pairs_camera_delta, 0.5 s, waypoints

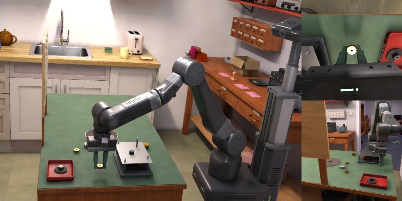R -203 258 1525, -10 94 32, -95 0 -32, 24. Base. Camera 798, 10 -94 -32

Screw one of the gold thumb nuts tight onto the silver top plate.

position x=+53 y=-40 z=-6 rotation rx=+4.9 ry=-43.1 rz=-14.9 grip=-14 | base forward=+0 left=+0 turn_left=+0.0
